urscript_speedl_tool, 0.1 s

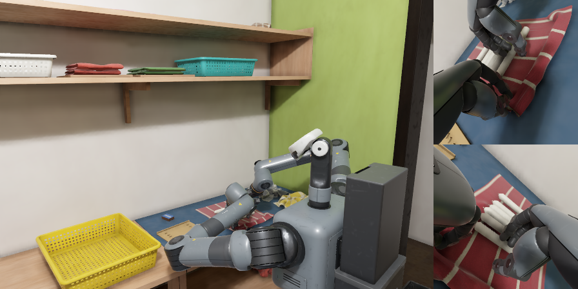R 122 623 1385, 0 100 1, -62 -1 78, 32, tips 17 23 123, 26 71 124, 6 71 125, -15 71 121. L 73 638 1287, -1 100 -1, 12 -1 -99, 0, tips 19 -58 117, 25 -65 123, 6 -42 122, -13 -53 121. Base. Camera 663, 0 20 98, 100 2 0

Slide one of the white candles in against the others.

speedl(in_tool([0.000, 0.050, 0.006, 0.02, -0.08, 0.00]), a=5) # right
rq_move(171) # right
set_thumb([0.000, 0.000, 0.000]) # right
set_index([0.000, 0.000, 0.000]) # right
set_middle([0.000, 0.000, 0.000]) # right
set_ring([0.000, 0.000, 0.000]) # right
speedl(in_tool([0.000, 0.000, 0.000, 0.00, 0.00, 0.00]), a=5) # left
rq_move(255) # left
set_thumb([0.000, 0.000, 0.000]) # left
set_index([0.000, 0.000, 0.000]) # left
set_middle([0.000, 0.000, 0.000]) # left
set_ring([0.000, 0.000, 0.000]) # left
set_base([0.000, 0.000, 0.00])
